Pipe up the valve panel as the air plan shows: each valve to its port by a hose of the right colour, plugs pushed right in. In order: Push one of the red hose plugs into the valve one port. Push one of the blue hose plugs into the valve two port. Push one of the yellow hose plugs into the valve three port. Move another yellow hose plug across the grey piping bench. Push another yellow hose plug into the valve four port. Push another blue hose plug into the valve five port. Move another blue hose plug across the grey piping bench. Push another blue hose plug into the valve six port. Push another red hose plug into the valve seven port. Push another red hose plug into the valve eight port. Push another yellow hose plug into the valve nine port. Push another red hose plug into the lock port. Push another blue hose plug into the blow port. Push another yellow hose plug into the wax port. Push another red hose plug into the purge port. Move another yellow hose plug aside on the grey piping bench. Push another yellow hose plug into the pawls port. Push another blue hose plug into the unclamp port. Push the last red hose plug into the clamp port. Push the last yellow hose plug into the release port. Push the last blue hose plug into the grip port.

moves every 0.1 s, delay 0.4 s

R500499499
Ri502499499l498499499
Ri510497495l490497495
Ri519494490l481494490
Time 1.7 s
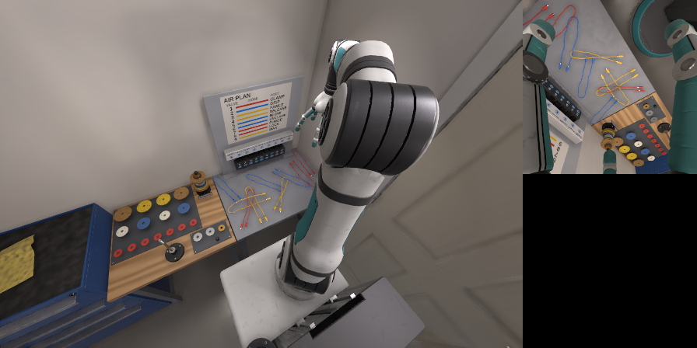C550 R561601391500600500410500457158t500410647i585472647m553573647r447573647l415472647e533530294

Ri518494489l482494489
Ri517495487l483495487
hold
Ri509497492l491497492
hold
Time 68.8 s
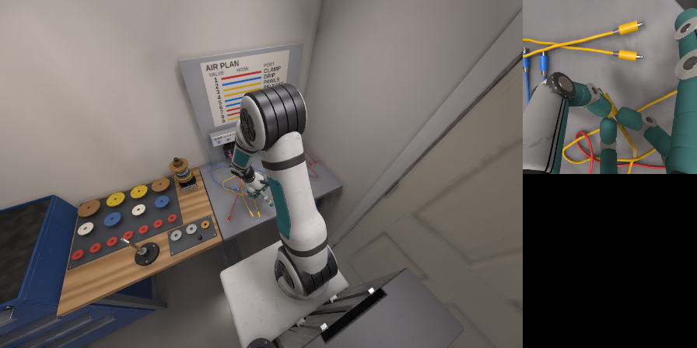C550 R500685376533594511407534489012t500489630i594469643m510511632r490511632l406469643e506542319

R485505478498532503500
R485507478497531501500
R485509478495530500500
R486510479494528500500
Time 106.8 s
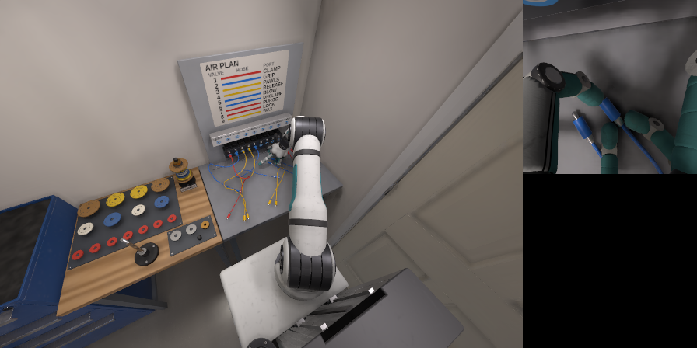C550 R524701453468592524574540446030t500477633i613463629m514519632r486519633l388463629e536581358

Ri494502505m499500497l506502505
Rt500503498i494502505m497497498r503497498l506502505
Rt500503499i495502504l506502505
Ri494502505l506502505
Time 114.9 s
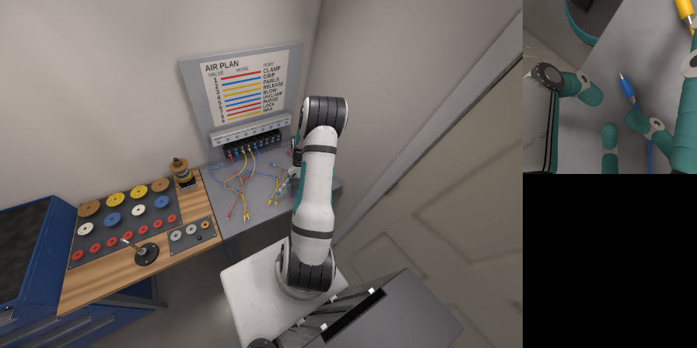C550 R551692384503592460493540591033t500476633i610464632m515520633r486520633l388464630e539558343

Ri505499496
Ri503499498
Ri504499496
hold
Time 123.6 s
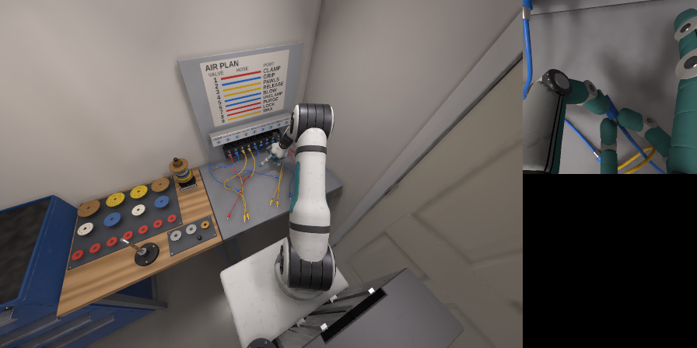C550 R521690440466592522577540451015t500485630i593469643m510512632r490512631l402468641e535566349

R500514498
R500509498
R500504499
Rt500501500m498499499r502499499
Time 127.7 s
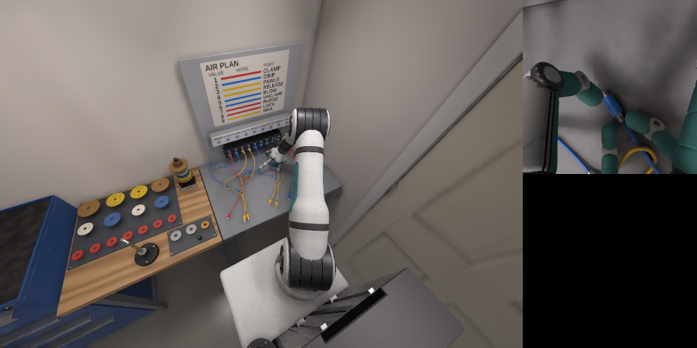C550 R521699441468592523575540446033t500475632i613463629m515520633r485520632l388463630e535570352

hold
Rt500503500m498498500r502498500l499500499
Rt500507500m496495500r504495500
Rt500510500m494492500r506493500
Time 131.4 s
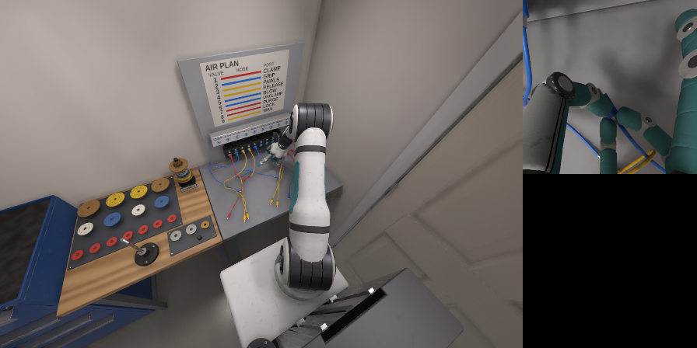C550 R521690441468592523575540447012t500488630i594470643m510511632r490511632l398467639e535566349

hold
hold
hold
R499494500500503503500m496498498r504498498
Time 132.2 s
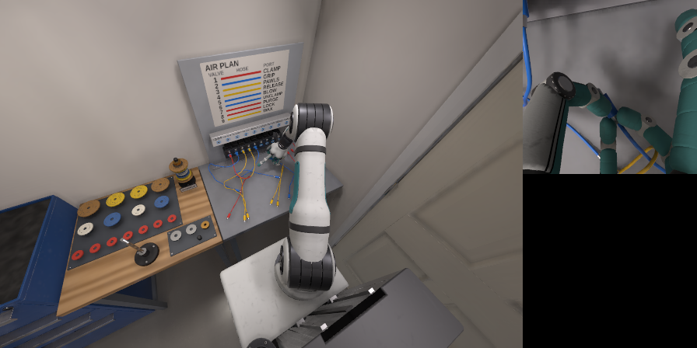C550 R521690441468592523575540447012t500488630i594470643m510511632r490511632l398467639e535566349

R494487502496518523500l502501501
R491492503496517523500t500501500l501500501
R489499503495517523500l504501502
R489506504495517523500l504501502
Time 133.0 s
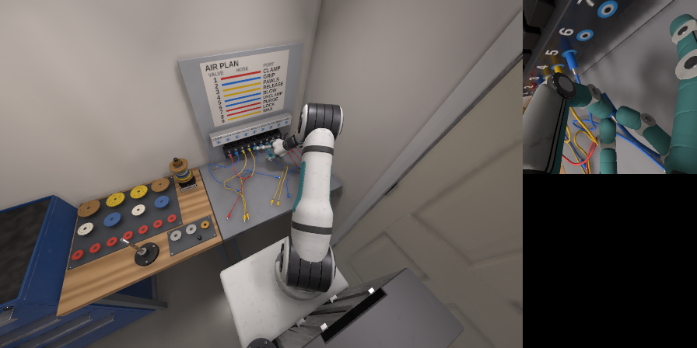C550 R514681445436566539511559420010t500490629i590471645m510509632r490510632l404469642e542568350

R496499507l503501501
R498498503l503501501
hold
hold
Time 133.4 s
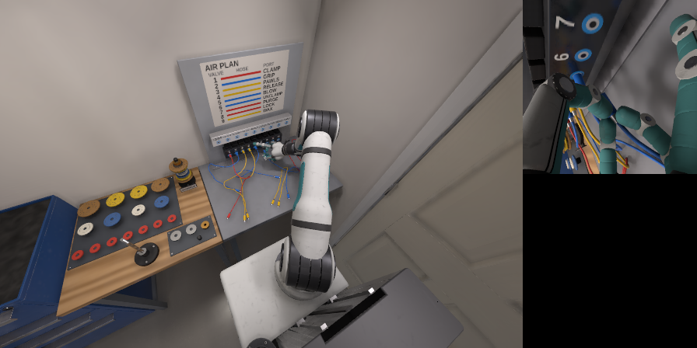C550 R510684450430553548486556418009t500490629i590471645m510509632r490510632l408470644e542574354

R499500503499500502500
R498500507498500504500
R497500509498500504500
R497499509498500504500
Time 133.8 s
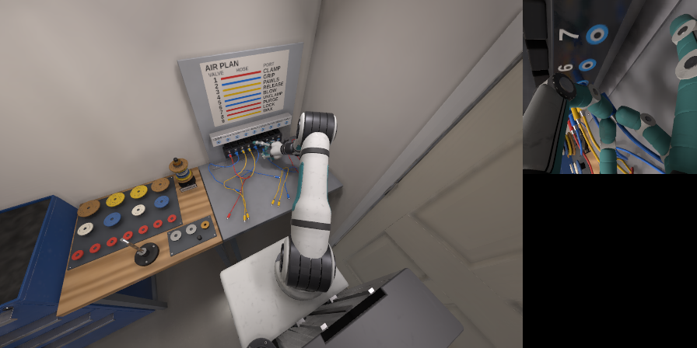C550 R509684451430552549485556419009t500490629i590471645m510509632r490510632l411471645e541575354

R497498508
R497498506
R496499505
R497499505
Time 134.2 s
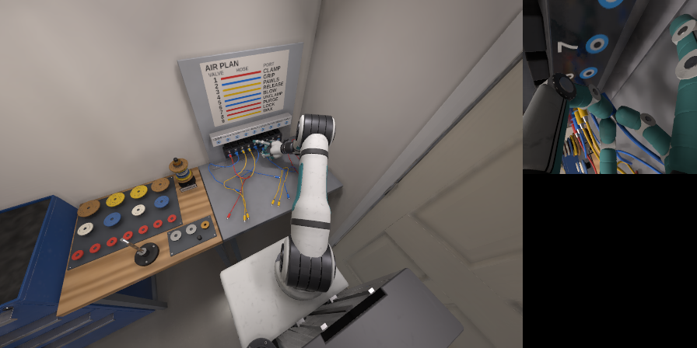C550 R508684455427550547482553417009t500490629i590471645m510509632r490510632l411471645e542579356

R499496504
R501494502m495499498
R502493502m496499497
R501493503
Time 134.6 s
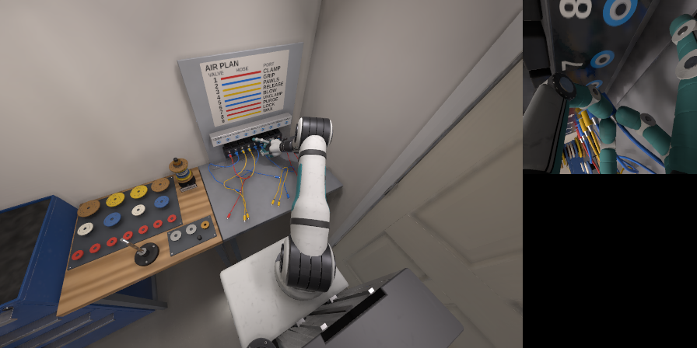C550 R507684458427549547482552417009t500490629i590471645m510509632r490510632l411471645e541581357

R500494502t500501499m495498497r505497497
Rt500501500
hold
hold
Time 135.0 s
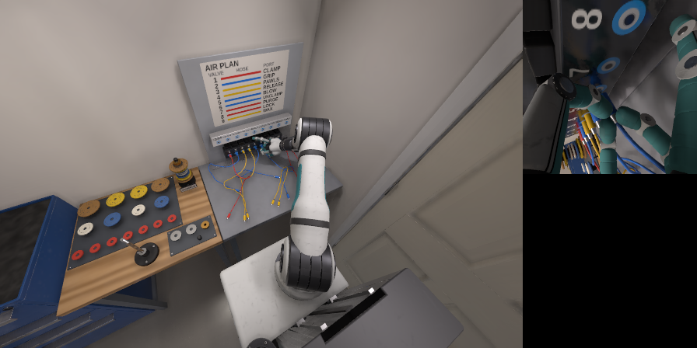C550 R507683459427549547482552417010t500490629i590471645m510509632r490510632l411471645e541581357

hold
hold
hold
hold
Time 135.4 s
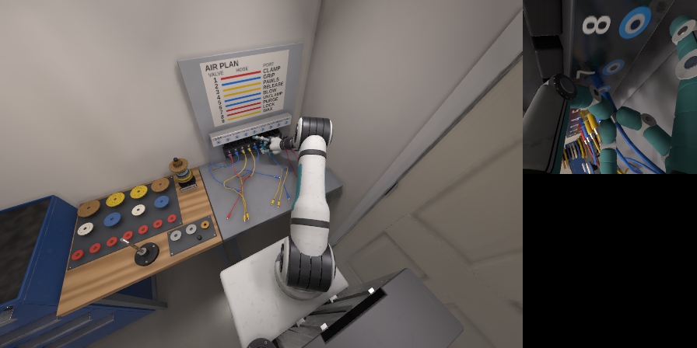C550 R507682460427549547482552417009t500491629i590471645m510510631r490510631l411471645e541581357

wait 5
R499498501
Rt500503498m493495496r506495496l499500500
R498498503
R497498505t500503498r506495496
R496498507m493495495r507494495l501500500
R495498508
R495498507
R496497508
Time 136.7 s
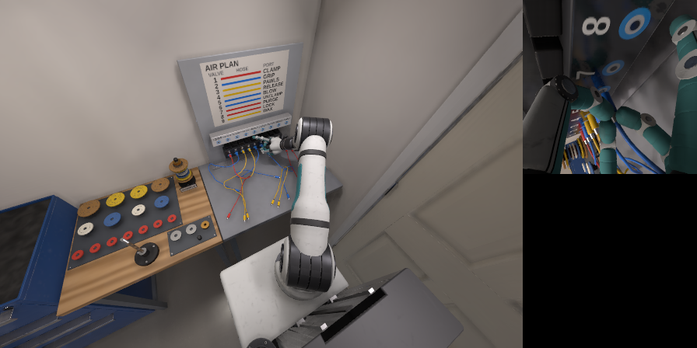C550 R507682460427549547482552417007t500493628i590471645m510509632r490510631l410471645e541581358

hold
hold
R498498504t500500501m493494496r506494496
R500498500t500498502m494495497r506495497
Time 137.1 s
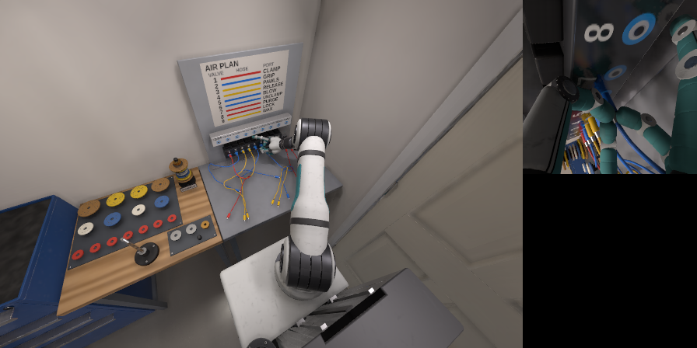C550 R506682462426549546482552416007t500494627i590471645m510510632r490511632l411471645e541582359

R501498498m494496497r505496497
R502498496t500498502m495497498r505497498
R502497494t500498502
R503498492l499500500
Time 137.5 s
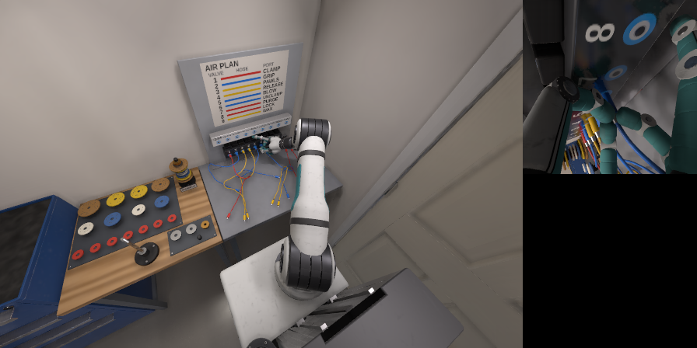C550 R507682461427549547482552417007t500494628i590471645m510510632r490510632l411471645e541582358

R504498492i501500500l498500500
R503498494i502499499r504499498l497499499
R502499496i503499499m496499498l497499499
Ri503499498l497499498
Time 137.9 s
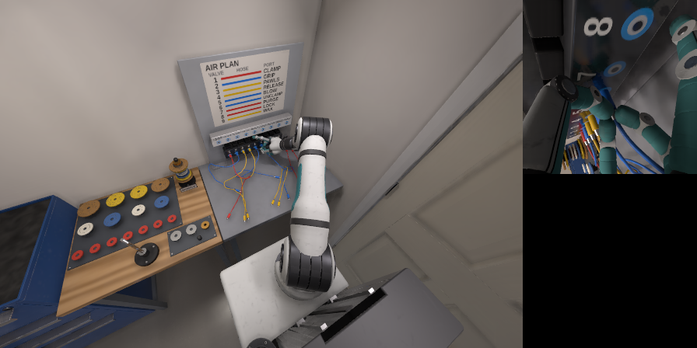C550 R507682459427549547482552417006t500491630i590471645m509508633r491508632l411471645e542580357

Ri503499498l497499498
Ri503499498l497499498
hold
Ri502499499l498499499
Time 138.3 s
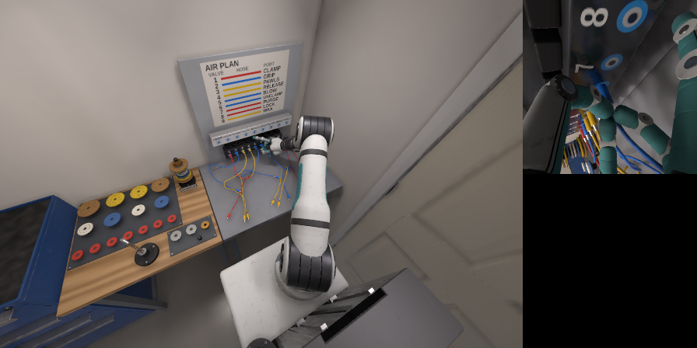C550 R508682458427549547482553417005t500491630i592470644m509507632r492508632l408470644e542579356

Ri502499499
hold
Rr503500499l499500500
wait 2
Rm496500498
R501499497i501500500l500500499
Rl499500499
Rl500500499
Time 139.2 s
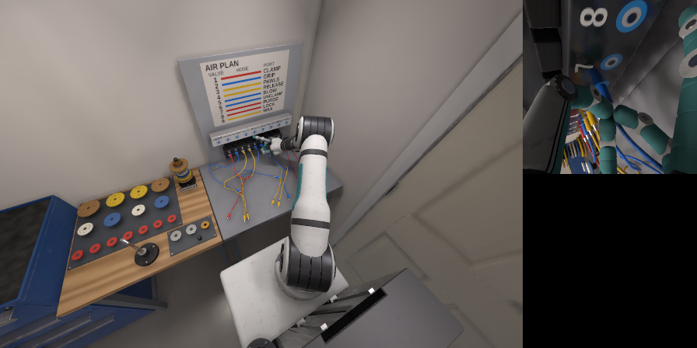C550 R508681458427549547482553417005t500491630i597468641m509507633r492507632l403469641e542579356

hold
hold
Ri500500499
hold
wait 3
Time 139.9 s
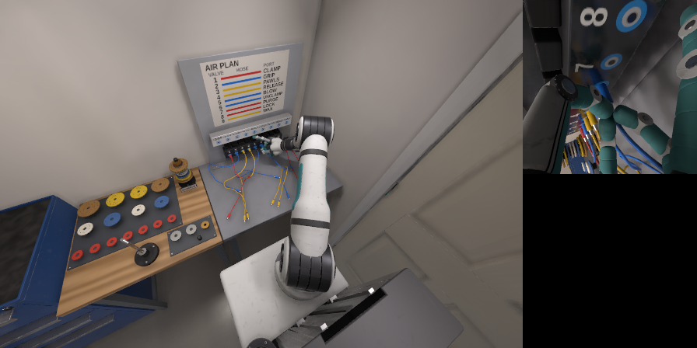C550 R508681458427549547482553417005t500491630i597468641m509507633r492507632l403469640e542579356

Ri500500501
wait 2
Ri499500500
hold
R501499497t500500501i501500499l499499500
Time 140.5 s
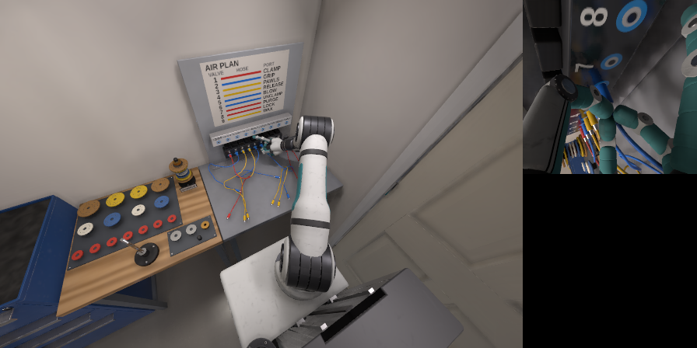C550 R508681458427549547482553417005t500491630i598468640m509507633r492507632l403469640e542579356

R502498495t500495501i506498496m499504499r500504499l495498498
R504497493t500488502i511497493m503509500r496509500l491497494
R506496491t500486501i512496491m505512500r494512500l488496491
R508495489t500490501i510497492m506511500l490497491
R509494486m505508501l493498494
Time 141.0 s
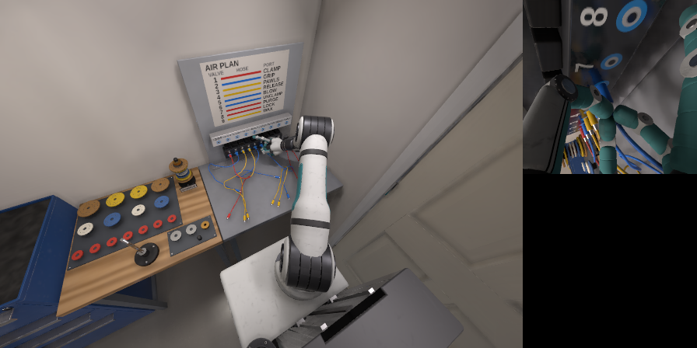C550 R508681458427549547482553417005t500491631i598468640m509507633r492507632l402468640e542579356

R512493483500498499500m502503501
R519493479499493496500l496499496
R523497477498487493500m499499500l497499497
R524504483498481489500
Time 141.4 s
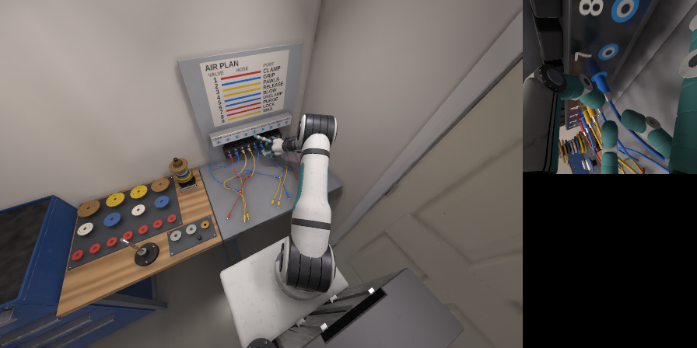C550 R511680454427549547482553417030t500477632i610464632m514519632r486519632l389464631e544575354

R523511489497476485500
R521513491496473482500
R520512491496473479500
R519509490495475477500
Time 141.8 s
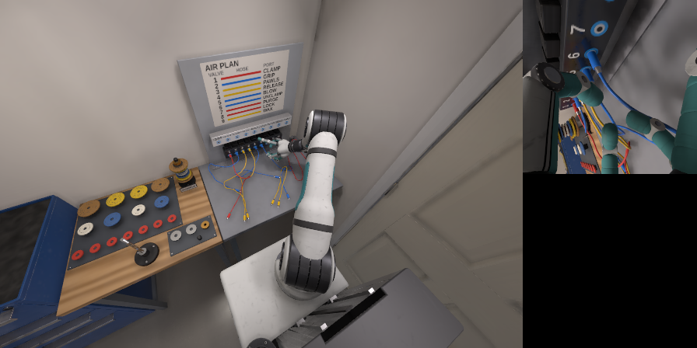C550 R518678446425554539493552415033t500476632i613464629m515520633r486520632l389464631e547572352

R519507490494476477500
R518507490493479477500
R517507490493482478500
R514507490494486482500
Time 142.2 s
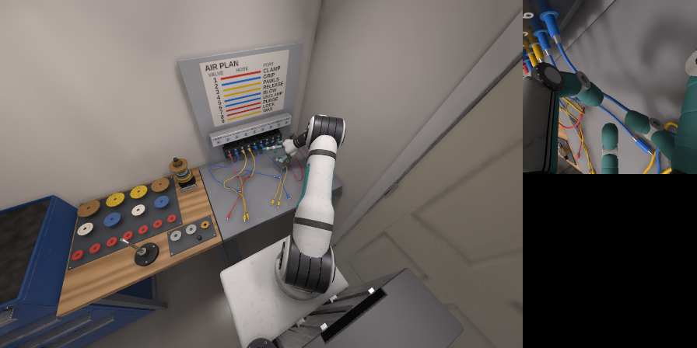C550 R529685440436577504544541420033t500476632i613464629m514520633r486520632l389464631e547580355

R512508492495490486500
R508510496496494490500
R503510499498496494500
R500507499
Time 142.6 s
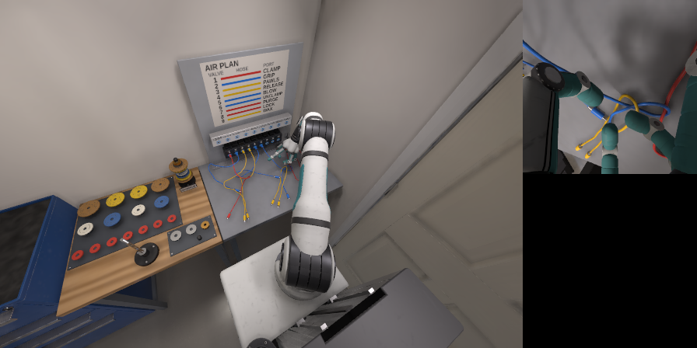C550 R537689435463591481573516434033t500476632i613464629m514520633r486520632l389464631e543584358

R499504499
hold
R500500498
R500500496
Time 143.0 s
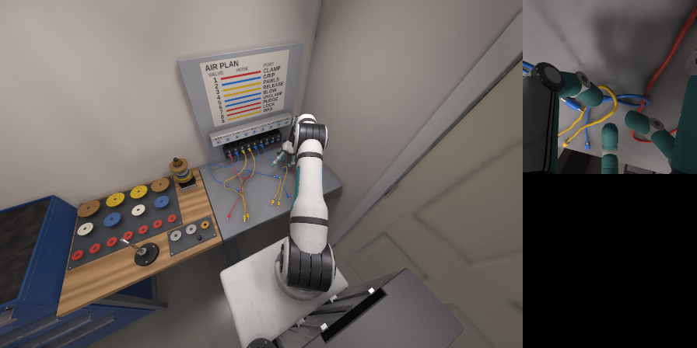C550 R541693433479594472581501441033t500476632i613464629m514520633r486520632l389464631e541588360

R501499492
R502499487
R502499483
R502499480i498501501
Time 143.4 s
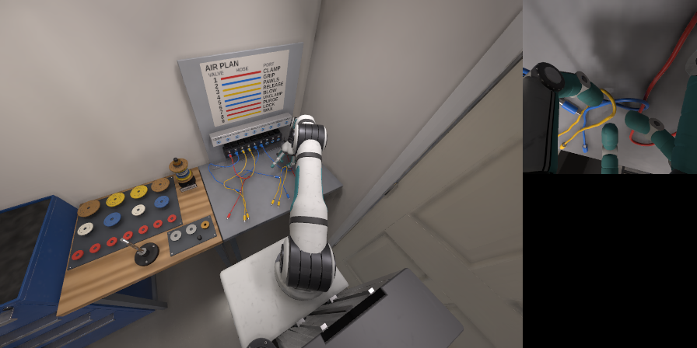C550 R541694433480594473581500442033t500476632i613463629m514520633r486520632l389464631e540588360

R503499478
R503499478
R503497480
R502491489i500500501
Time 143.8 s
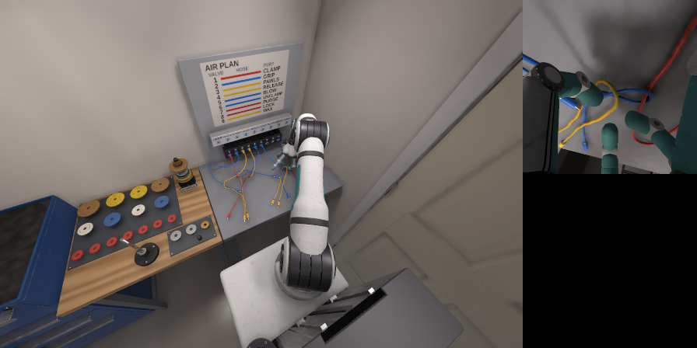C550 R542694427480594473581500442033t500476632i614463628m514520633r486520632l389464631e541581357

R500485497
R500482499i501500500
R500484499
R500490499
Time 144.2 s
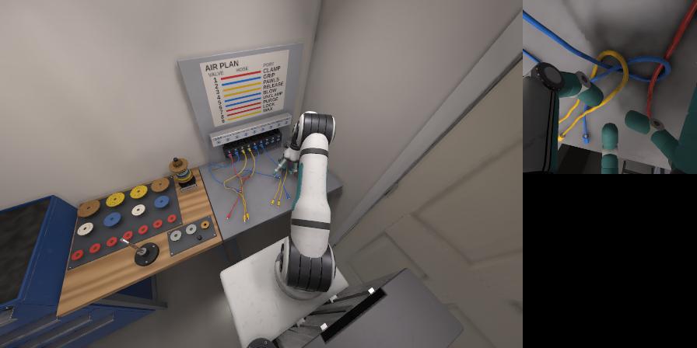C550 R543694419480594473581500442033t500476632i612464629m514520633r486520632l389464631e541575354

hold
R500499499
hold
R501498499
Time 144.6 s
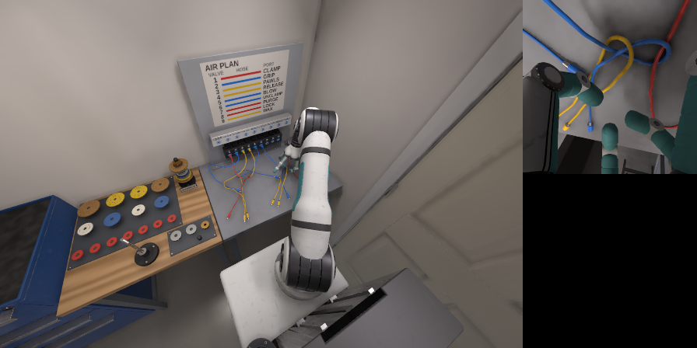C550 R543687419480594473581500442033t500476632i613464629m514520633r486520632l389464631e541572352

R503494502502502499500
R506489505505506498500
R509483510508511497500
R511480516512517496500
R510483523515522495500
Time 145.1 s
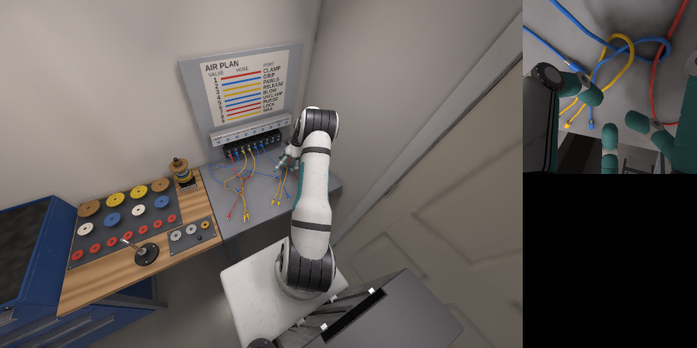C550 R543687419480594472581500442033t500476632i613464630m514520633r486520632l389464631e541572352

R507489528517525495500
R504495531518526496500
R501500532518526498500
R499505533517526500500
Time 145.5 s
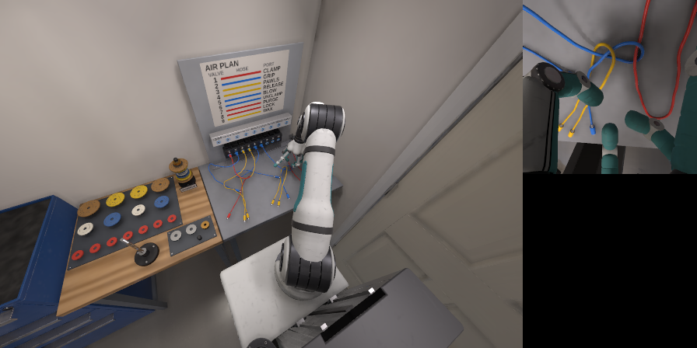C550 R548680426482598491567506426033t500476632i613464630m514520633r486520632l389464631e542563346

R497510533516523501500
R497518527512518502500
R498522519508513502500
R499519509505506501500
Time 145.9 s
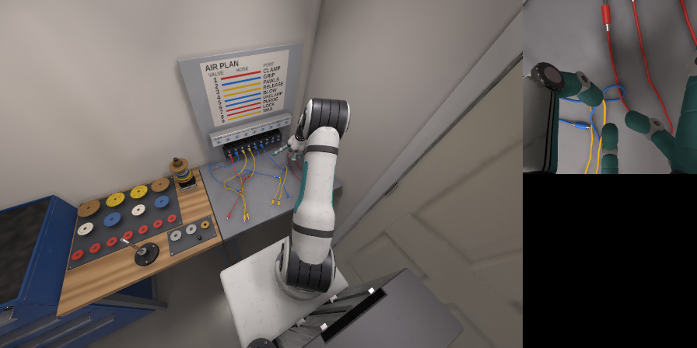C550 R550679441490597522534524409033t500476632i612464630m514520633r486520632l389464631e541561345

R499513502502501500500
R499506499
hold
hold
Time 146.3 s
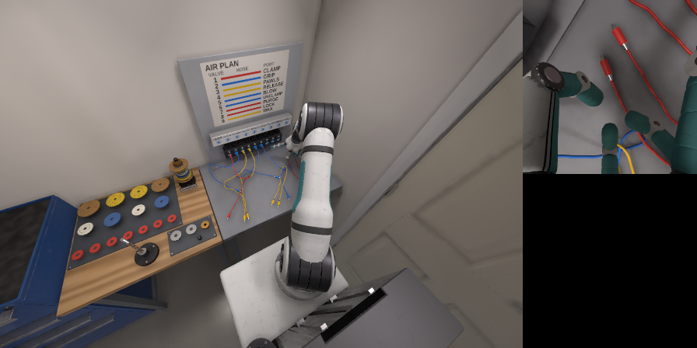C550 R550687453495592539510539408033t500476632i612464630m514520633r486520632l389464631e540566349

hold
R503502494499501500500
R507505491498502500500
R507511497498503500500
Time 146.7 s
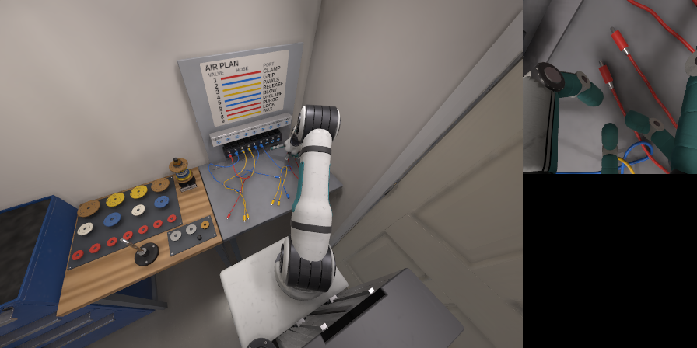C550 R549689453495592539510540409033t500476632i612464630m514520633r486520632l389464631e540567350

R504516506499504500500
R498513516501503500500
R493507521502502500500
R492505519502501500500
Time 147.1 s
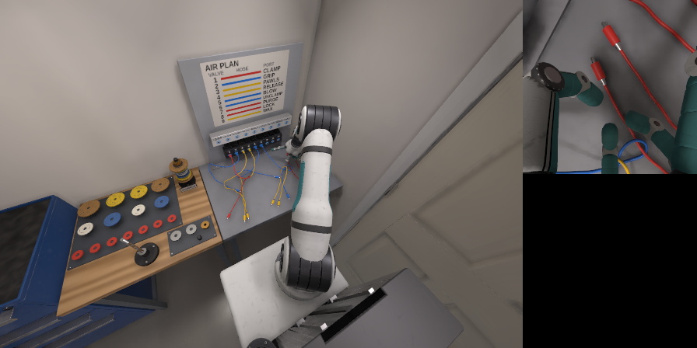C550 R551692451496593537508538408033t500476632i612464630m514520633r486520632l389464631e541569351

R494506514502501499500
R497507508
R499508503501500500500
R500506501
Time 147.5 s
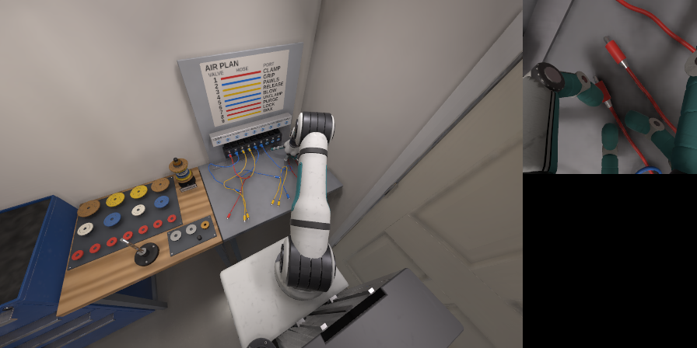C550 R550697459498592539504539408033t500476632i612464630m514520633r486520632l389464631e540577355

R500503499
hold
R500501499
Rr500500501
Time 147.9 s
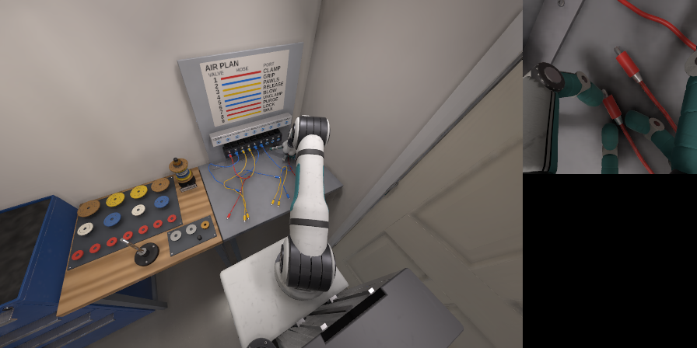C550 R549701462498592540504540408033t500476632i612464630m514520633r486520632l389464631e539580357

hold
Rt500502500m499499500r501500501l499500499
Rt500505500m497496500r503497500
Rt500508500m495493500r505494500
Rt500510500m494492500r506492500l498499498
R500500499t500501500m499499500r501499500
Rt500501498i498500501m498499498r501499498l500500499
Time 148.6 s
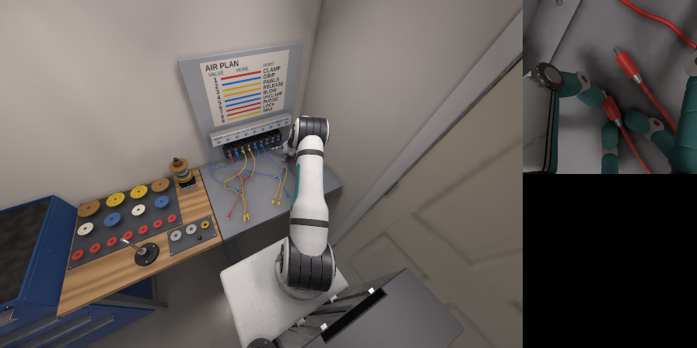C550 R549701462498592540504540408032t500476632i612464630m514519632r486519633l389464631e539581358

Ri495501505l504501503
Rt500503498i494502506m497498498r503498498l505502505
Ri495502504l504501503
Ri495502504l502501501
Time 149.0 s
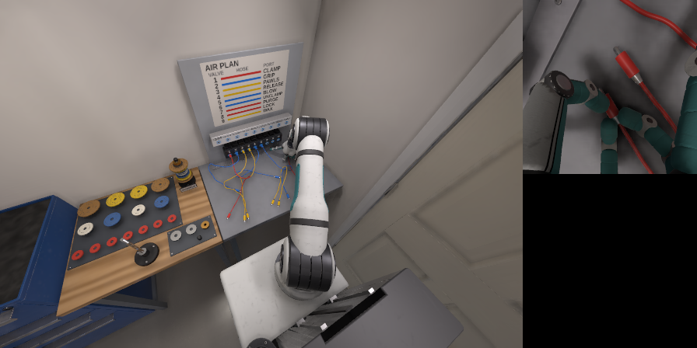C550 R549701462498592540504540408017t500484632i612464630m510513633r489513633l389464631e539581358

Rl502501502
R500499499l505502503
R500500499
hold
